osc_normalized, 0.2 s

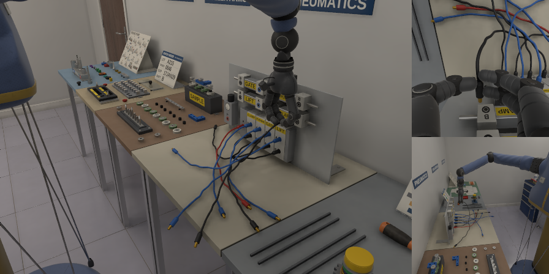R 788 -553 214, 3 0 -100, 18 98 0, 5, tips 0 -17 158, 15 6 161, -15 15 161. Base. Camera 41 -1212 639, 51 74 -43, 82 -58 -3

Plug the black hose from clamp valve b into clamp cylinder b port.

[0.115, 0.041, -0.060, 0.006, -0.007, 0.046, 1.00, 0.000, 0.000, 0.000, 0.000, 0.000, 0.000, 0.000, 0.000, 0.000, -0.001, 0.000, -0.002]
